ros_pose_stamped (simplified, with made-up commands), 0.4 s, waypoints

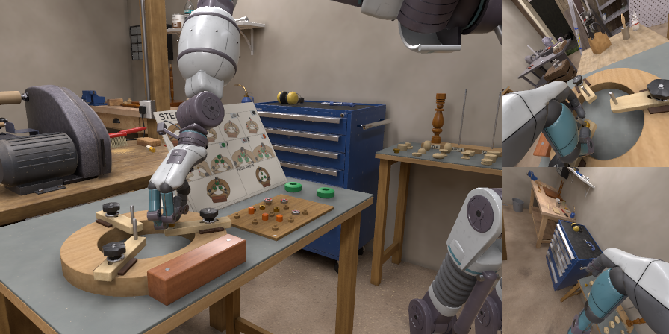R 599 53 573, 0 0 -100, 100 0 0, 119, tips 21 -14 152, 30 130 154, 6 130 155. L -111 790 57, 0 0 -100, 94 -34 0, 11, tips 24 -36 134, 26 -80 136, 9 -55 91. Base. Camera -887 663 373, 97 -5 -24, -5 -100 0
right_pose: {position: {x: 0.5989, y: 0.0533, z: 0.5730}, orientation: {x: 0.707, y: 0.707, z: 0.001, w: 0.001}}
right_gripper: {position: 0.1190}
right_thumb: {thumb_x: 0.0213, thumb_y: -0.0136, thumb_z: 0.1519}
right_index: {index_x: 0.0300, index_y: 0.1296, index_z: 0.1536}
right_middle: {middle_x: 0.0057, middle_y: 0.1303, middle_z: 0.1545}
left_pose: {position: {x: -0.1108, y: 0.7904, z: 0.0568}, orientation: {x: -0.817, y: -0.576, z: -0.002, w: 0.001}}
left_gripper: {position: 0.0111}
left_thumb: {thumb_x: 0.0237, thumb_y: -0.0356, thumb_z: 0.1336}
left_index: {index_x: 0.0261, index_y: -0.0797, index_z: 0.1358}
left_middle: {middle_x: 0.0086, middle_y: -0.0546, middle_z: 0.0912}
base: {forward: 0.0000, left: 0.0000, turn_left: 0.000}

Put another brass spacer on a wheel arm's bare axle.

right_thumb: {thumb_x: 0.0212, thumb_y: -0.0135, thumb_z: 0.1519}
right_middle: {middle_x: 0.0057, middle_y: 0.1302, middle_z: 0.1545}
left_pose: {position: {x: -0.1101, y: 0.7899, z: 0.0817}, orientation: {x: -0.817, y: -0.576, z: -0.002, w: 0.001}}
left_gripper: {position: 0.0103}
left_thumb: {thumb_x: 0.0242, thumb_y: -0.0353, thumb_z: 0.1335}
left_index: {index_x: 0.0261, index_y: -0.0809, index_z: 0.1358}
left_middle: {middle_x: 0.0086, middle_y: -0.0546, middle_z: 0.0925}
base: {forward: 0.0000, left: 0.0001, turn_left: 0.000}
